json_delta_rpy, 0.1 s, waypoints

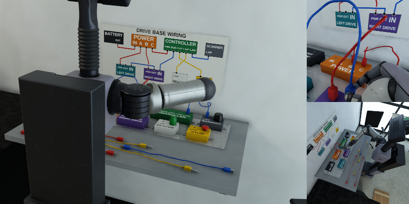R 532 13 85, 0 72 -70, 100 3 3, 2, tips 15 29 104, 13 51 105, 5 38 53, -8 36 47. Base. Camera -861 -512 735, 88 28 -38, 32 -95 5

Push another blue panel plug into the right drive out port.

{"arm": {"position": {"x": 0.0, "y": 0.0, "z": -4.0}, "rotation": {"roll": 0.0, "pitch": -2.0, "yaw": 2.5}, "grip": 0.00, "thumb": {"thumb_x": 0.0, "thumb_y": 21.0, "thumb_z": -9.0}, "index": {"index_x": 4.7, "index_y": -22.9, "index_z": -10.9}, "middle": {"middle_x": 0.0, "middle_y": 0.1, "middle_z": 0.0}, "ring": {"ring_x": 0.0, "ring_y": -0.7, "ring_z": 0.5}}}
